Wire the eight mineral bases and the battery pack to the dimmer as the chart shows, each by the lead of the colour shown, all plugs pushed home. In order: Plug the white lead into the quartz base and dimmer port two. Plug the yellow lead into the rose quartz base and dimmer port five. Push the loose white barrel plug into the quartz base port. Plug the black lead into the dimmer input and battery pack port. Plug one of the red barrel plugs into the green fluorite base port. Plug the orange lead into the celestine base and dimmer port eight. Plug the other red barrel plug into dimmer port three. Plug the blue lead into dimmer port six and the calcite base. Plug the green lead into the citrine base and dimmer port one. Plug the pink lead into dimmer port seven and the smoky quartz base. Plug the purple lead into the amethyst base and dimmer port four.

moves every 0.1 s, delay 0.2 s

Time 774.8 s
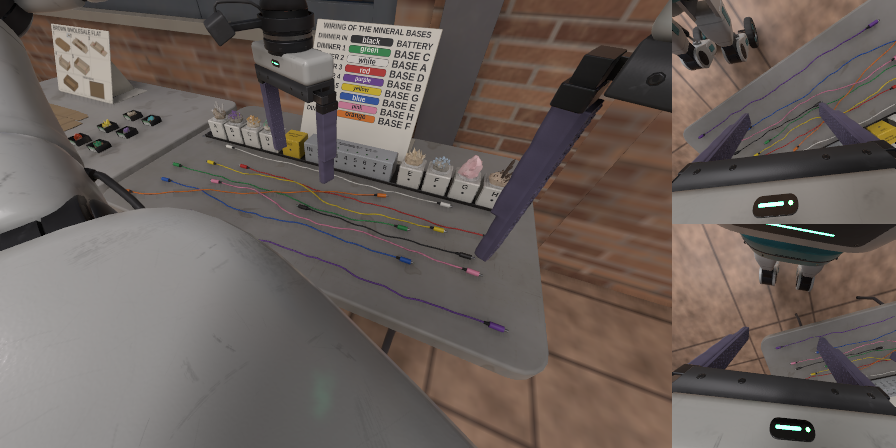C546 R541542270500600500434500575128e587488212 L483566351500600500434500575128e412504328 E548546

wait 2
L501500501501499499500
L502499503502498499500
L502499505502497498500
L503498507503495497500
L505497509505493495500e495502497
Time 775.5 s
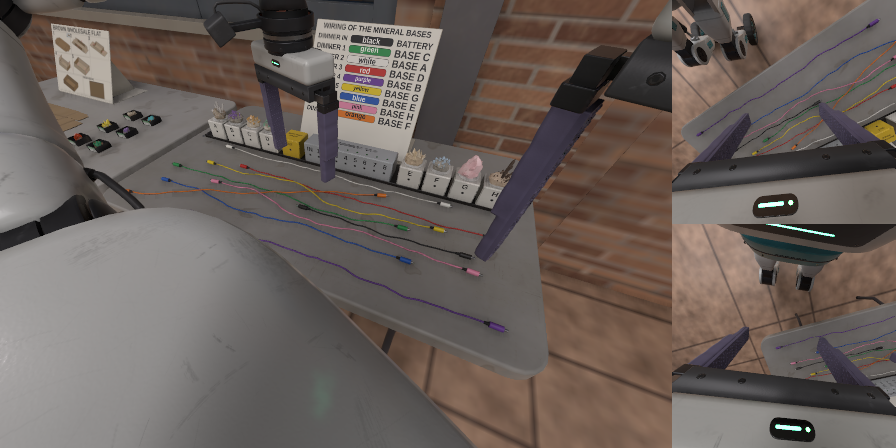C546 R541542270500600500434500575128e587488212 L484566352501600502432499573128e412504328 E548546

L506496511506492494500e494500495
L507496512506491493500e494502496
L508494514507490492500e493503496
L509492516508489491500e493504496
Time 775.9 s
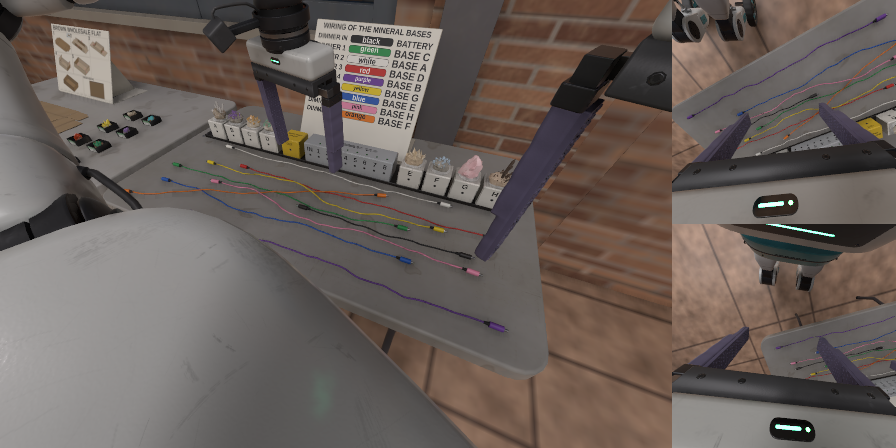C546 R541542270500600500434500575128e587488212 L485565356507599508426500567128e409505327 E548546

L510490517508489489500e492505495
L512489517508488488500e490507495
L513486518508487486500e490508495
L514483518508487484500e491508495
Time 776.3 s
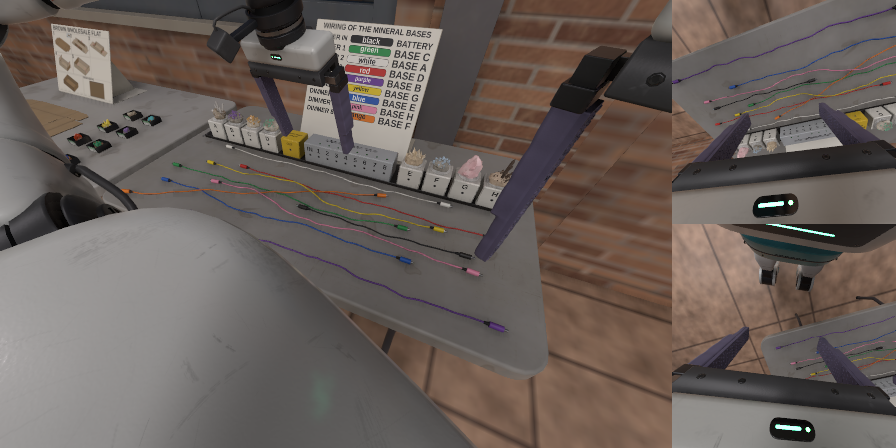C546 R541542270500600500434500575128e587488212 L490561364520595523415506552128e406506325 E548546

L516479517508487482500e490509495
L517476517508487481500e491511496
L518473516507488479500e491512496
L520469513507489477500
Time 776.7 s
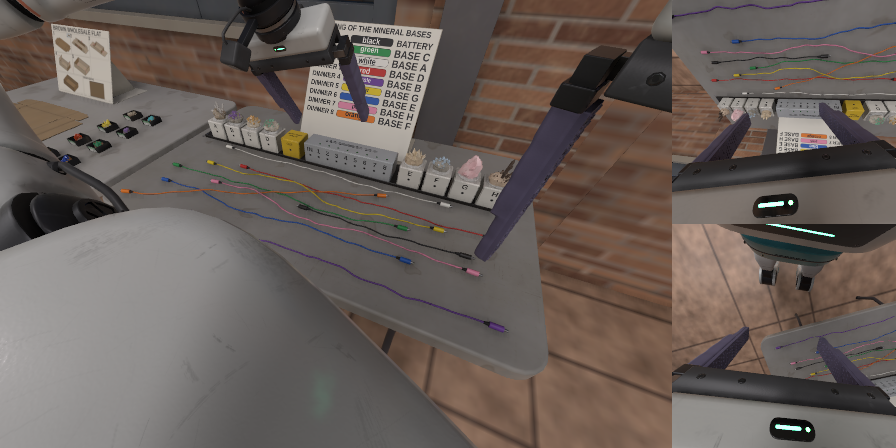C546 R541542270500600500434500575128e587488212 L497552371537584540409523535128e402510323 E548546

L521464510506491475500
L523461507505492473500e493514498
L530465505505495472500e495513500
L537481501504500475500e500506502
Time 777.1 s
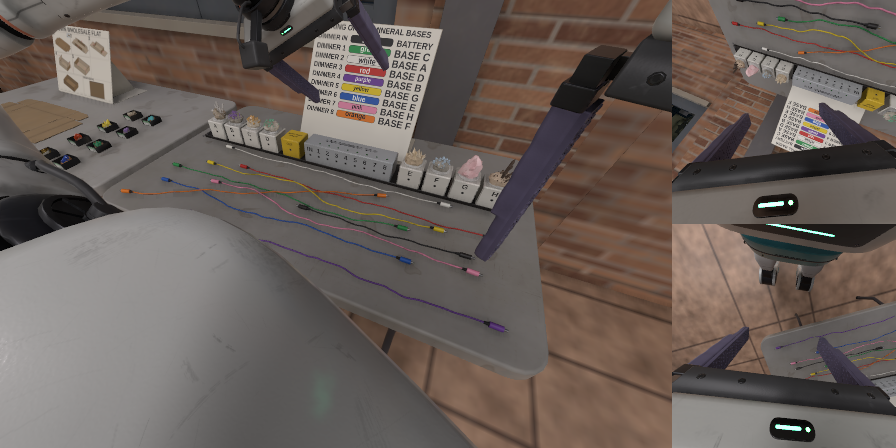C546 R541542270500600500434500575128e587488212 L505538377556562554418552525128e398515321 E548546

L540499494502505479500e503500503
L541510485500510482500e504498504
L540516478500515485500e505501506
L537523480504518490500e507511511
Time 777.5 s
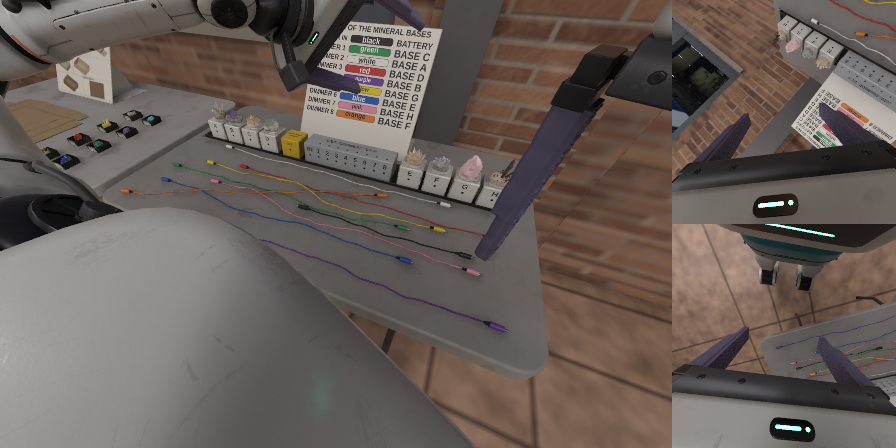C546 R541542270500600500434500575128e587488212 L522532376575537555442577528128e398519322 E548546

L532532488511519495500e510523516
L529541492517519498500e514533519
L528549486520520499500
L526558474520522501500
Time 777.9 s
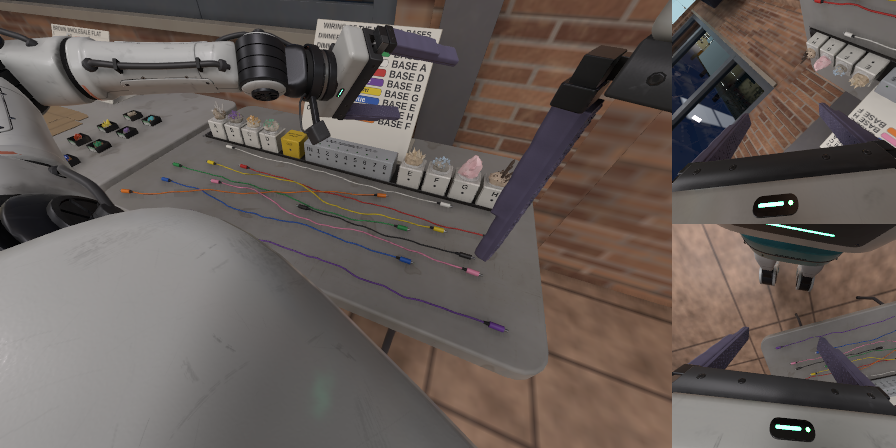C546 R541542270500600500434500575128e587488212 L537543369591521535463578550128e402524327 E548546

L524565459520524502500
L520571445520526502500
L514572433520528502500
L508560430522529501500e518533504
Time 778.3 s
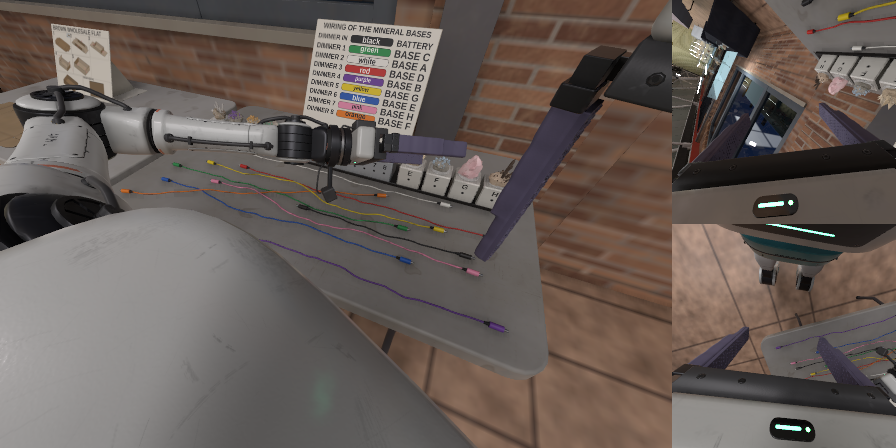C546 R541542270500600500434500575128e587488212 L547566358598515511482561577128e409541334 E548546

L507524445531528496500e516519505
L506487468540525491500
L505468486545522489500
L502469494545520490500
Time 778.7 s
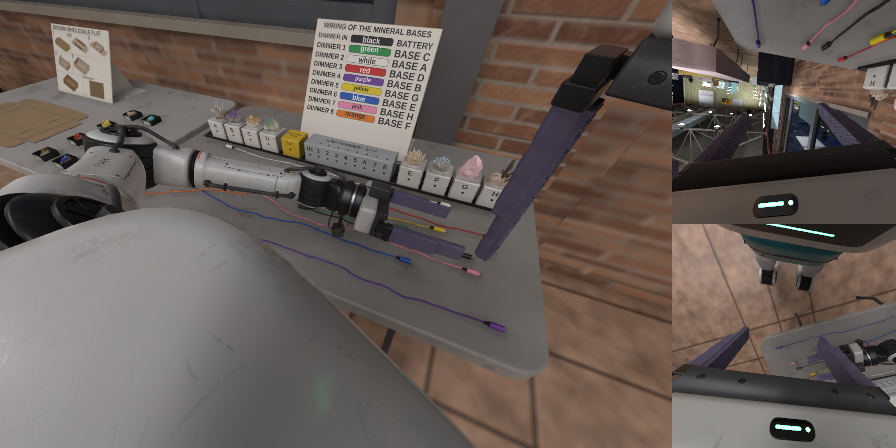C546 R541542270500600500434500575128e587488212 L553587328594516472525518595128e417555337 E548546

L500476499545518491500
L499482504544516493500e508484507
L498486511542515495500e506485506
L496489516540513497500e507486505
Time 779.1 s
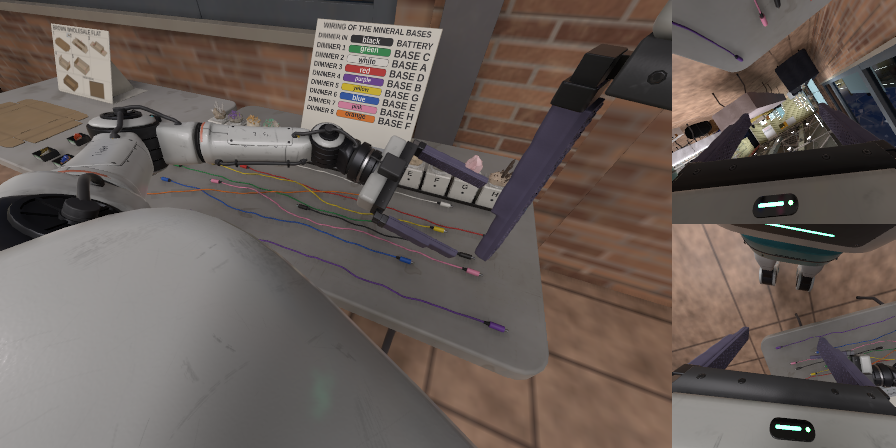C546 R541542270500600500434500575128e587488212 L554576326588525459548458577128e421550340 E548546

L491500514536513502500e505487504
L483519507529513511500e506490504
L475536502522511520500e510492505
L469541504517508524500e511492505
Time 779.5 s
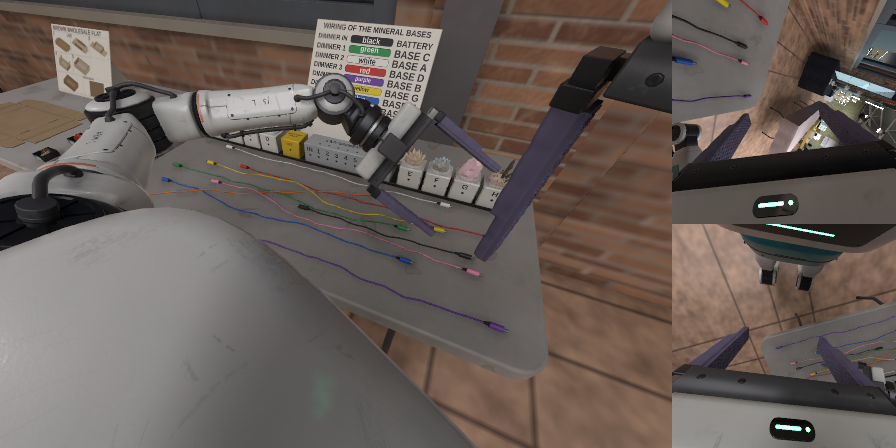C546 R541542270500600500434500575128e587488212 L550574332578551464560423521128e424544342 E548546

L466537511516505524500e508492504
L466531518516502523500e509492504
L466524523516500522500e510492504
L468517526516498520500e507494503
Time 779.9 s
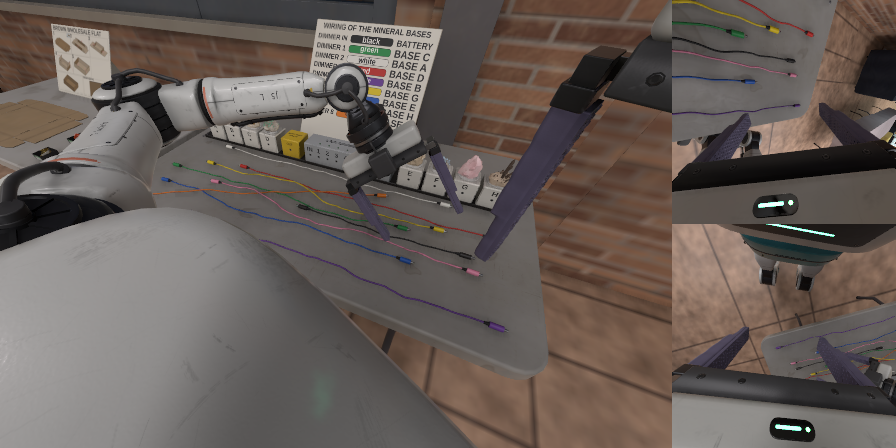C546 R541542270500600500434500575128e587488212 L537590335551582475584447495128e428541344 E548546

L470511528515497517500e508492503
L472506528514497516500
L475501527514496514500
L478498524513495512500
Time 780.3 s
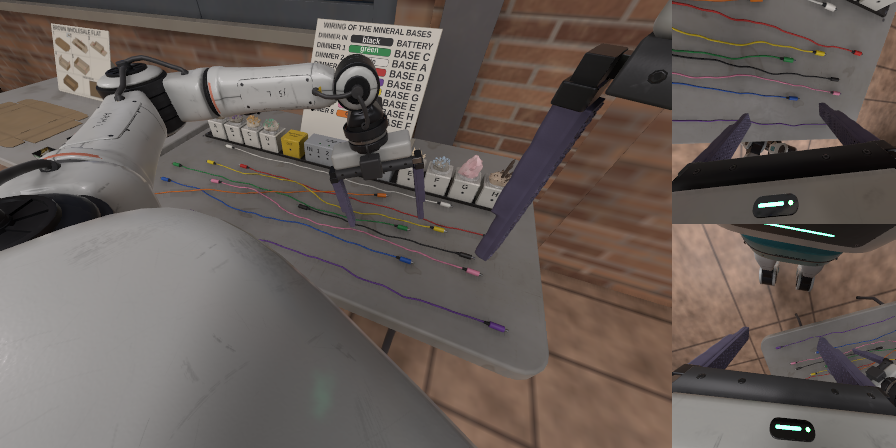C546 R541542270500600500434500575128e587487212 L523597347525597497596475489128e431537345 E548546

L481496521511496510500
L484496519510496508500e502493500
L487496515508497506500
L491495511506498504500
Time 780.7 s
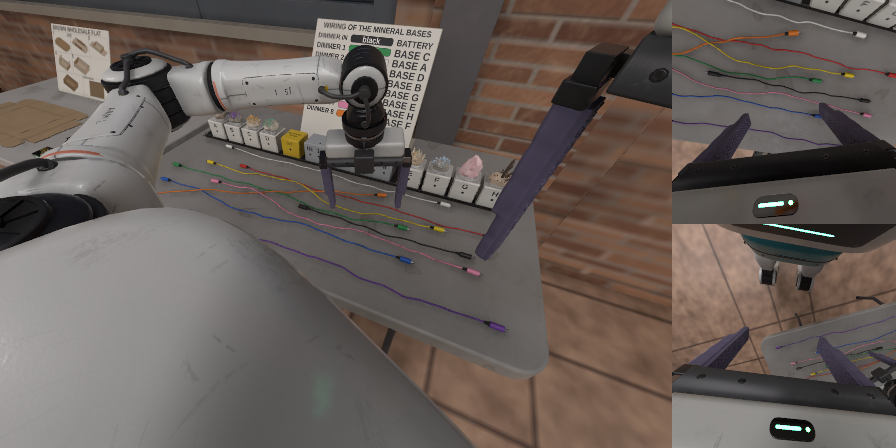C546 R541542270500600500434500575128e587488212 L513596357508598516599493492128e433535346 E548546

L494497508504498503500
L497498504502499502500
hold
L499500500
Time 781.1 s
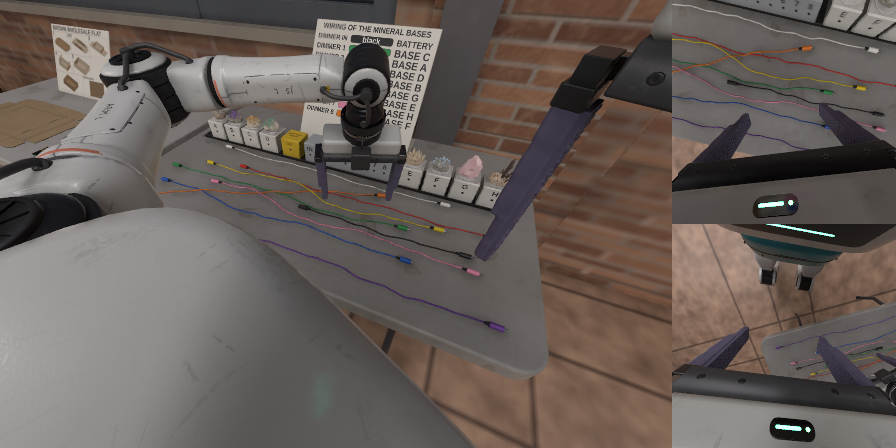C546 R541542270500600500434500575128e587488212 L510594362502597524600499495128e434534346 E548546

hold
hold
R509505496500511499460 L500500500500500500460
R518511491500524499460 L500500500500500500460
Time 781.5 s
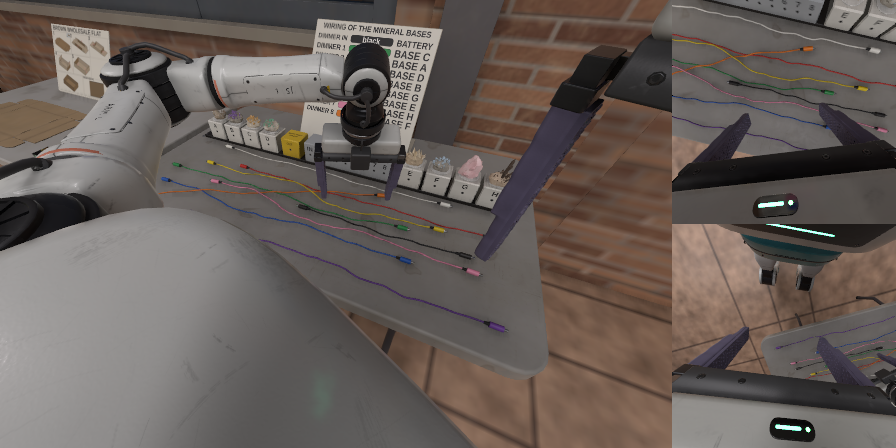C546 R541542270500600500434500575128e587488212 L509594362501597524600500495128e434534346 E548546

R529517486501536498460 L501500500500500500460
R536521483501546497500e511497468
R539523481501551497460e509496466 L500500500500500500460
R540523481502551497460e508499468 L499500500500500500460
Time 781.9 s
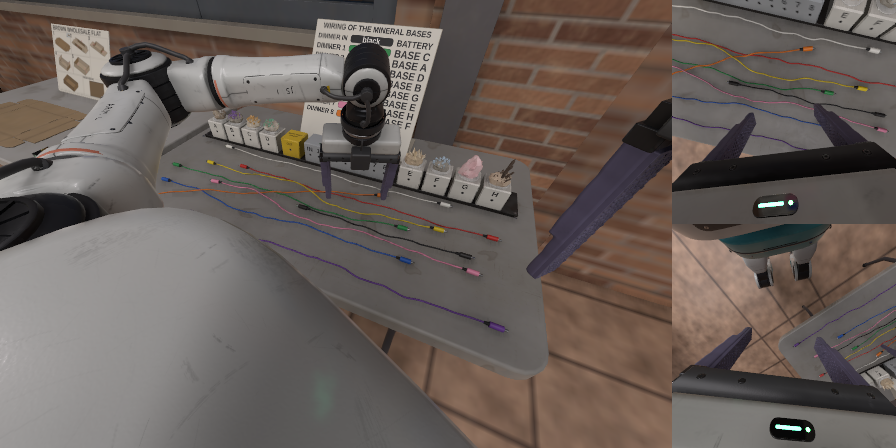C546 R550548265503600500471500596107e591488205 L510594362501597524600500495098e434534346 E548546

R540523481503551496460e507501469 L500500500500500500460
R540523481503551496460e505501471 L500500500500500500460
R539523481504551496460e504502473 L500500500500499500478
R539523482504551496461e504503474
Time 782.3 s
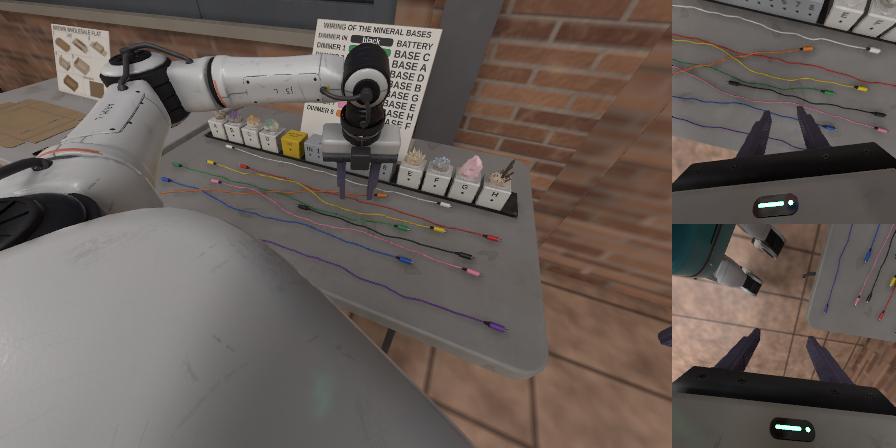C546 R566557258507600500538497592086e595487191 L509594362501597524600500495048e434534346 E548546

R540523482505551496500e504504476
R540523481506551496500e503505476
R539523481507550496500
R539522482507550496500e509517479
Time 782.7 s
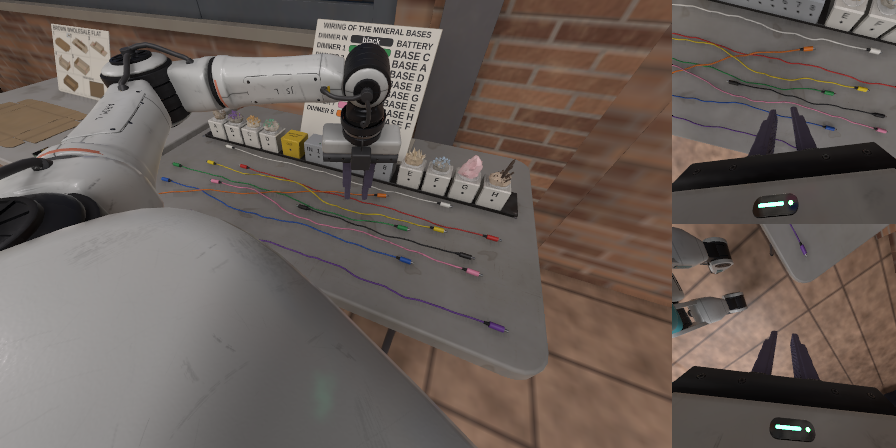C546 R586569249512599499595489529025e597489179 L509594362501597524600500496026e434534346 E548546

R539522481507551496500e515528479
R540524481508551496500e515533479
R540524482509550495500e512532479
R539523481509550495500e509531480
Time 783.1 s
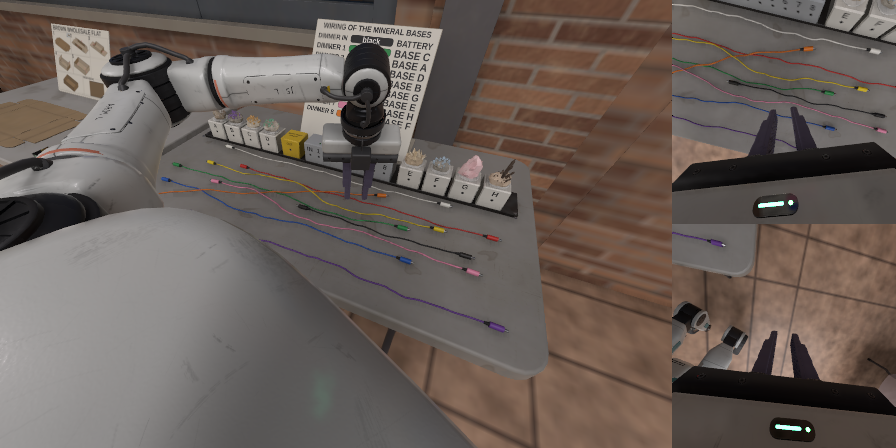C546 R603579240516599499587485453025e601497169 L509594362501597524600500496026e434534346 E548546

R539522481510551495500e506529480
R539522482510549495500e504527482
R532518486509539496500
R522513490507528497500
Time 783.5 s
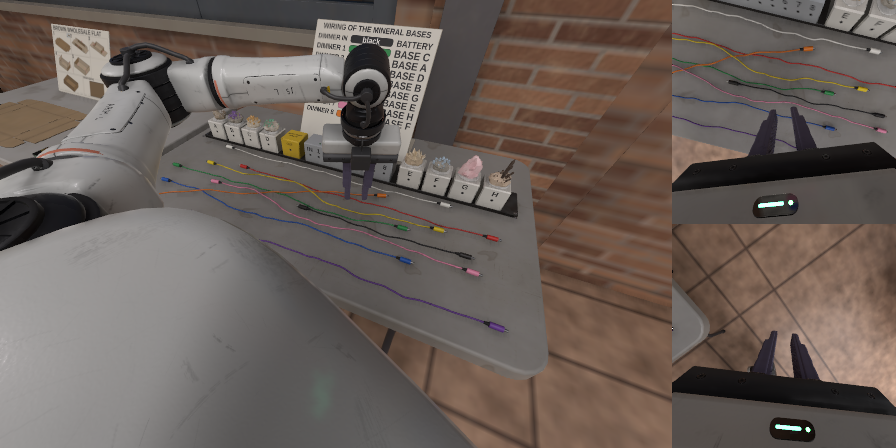C546 R620590232522598498528492404025e605511160 L509594362501597524600500496026e434534346 E548546

R511506494503515498500
hold
hold
R500500501
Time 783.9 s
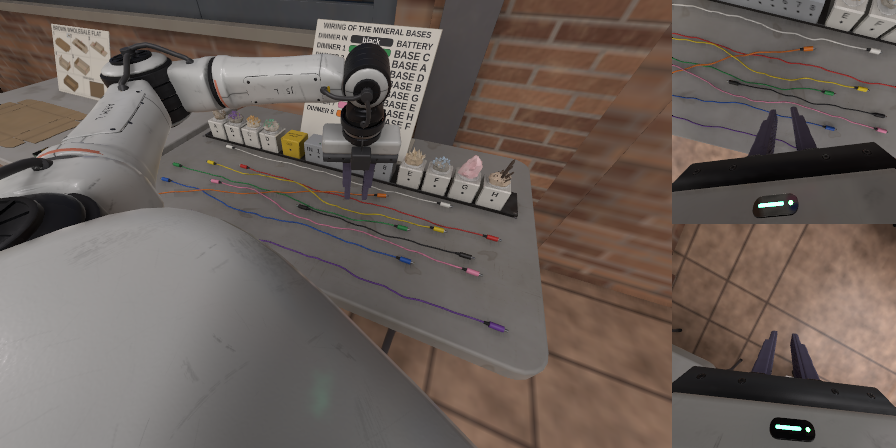C546 R629594228524597498492500400025e605517155 L509594362501597524600500496026e434534346 E548546

hold
B500500503
B500500508
B500500514
